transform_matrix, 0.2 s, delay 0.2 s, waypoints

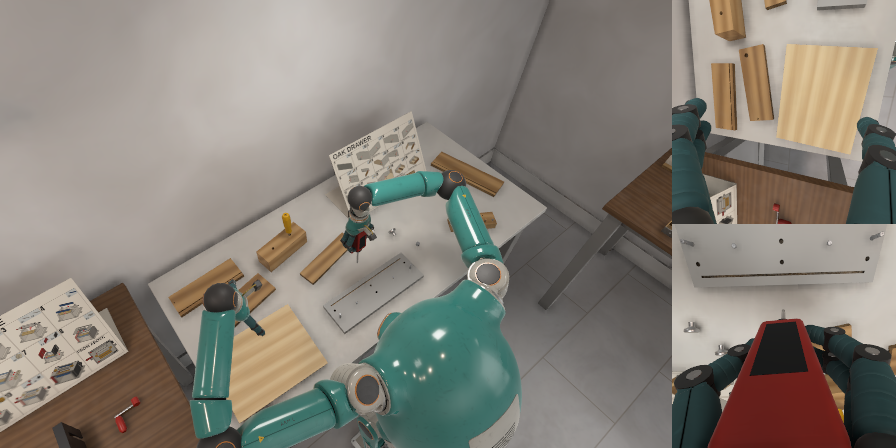R 468 -106 203, 1 0 -100, -1 100 0, 35, tips 0 -27 144, 12 25 146, -12 26 146. L 420 331 336, 28 -23 -93, -96 -2 -28, 126, tips 0 80 143, 12 -79 144, -12 -79 144. Base. Camera -149 435 1403, 48 -35 -80, -61 -79 -2
right matrix: -1.000 -0.010 0.009 0.468 -0.010 1.000 -0.004 -0.106 -0.009 -0.004 -1.000 0.203; gripper: 0.035; thumb: 0.000 -0.027 0.144; index: 0.012 0.025 0.146; middle: -0.012 0.026 0.146
left matrix: -0.048 -0.960 0.277 0.420 -0.974 -0.017 -0.228 0.331 0.223 -0.281 -0.933 0.336; gripper: 0.126; thumb: 0.000 0.080 0.143; index: 0.012 -0.079 0.144; middle: -0.012 -0.079 0.144
base: 0.000 0.000 0.000

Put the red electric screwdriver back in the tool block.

right matrix: -1.000 -0.002 0.012 0.467 -0.002 1.000 0.000 -0.105 -0.012 0.000 -1.000 0.204; gripper: 0.021; thumb: 0.000 0.016 0.121; index: 0.012 -0.011 0.128; middle: -0.012 -0.010 0.131
left matrix: -0.045 -0.962 0.271 0.420 -0.974 -0.018 -0.227 0.331 0.223 -0.274 -0.936 0.336
base: 0.034 0.033 0.001
